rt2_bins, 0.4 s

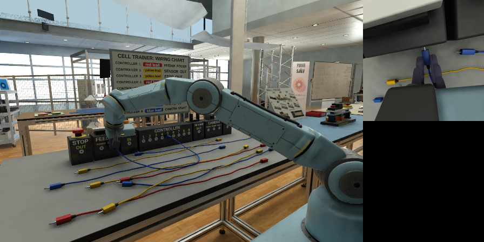R 699 397 62, 44 0 -90, 0 -100 0, 12. Base. Camera -112 616 293, 81 -56 -17, -57 -82 -1

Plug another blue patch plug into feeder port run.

0 136 128 128 128 128 128 255 128 128 128
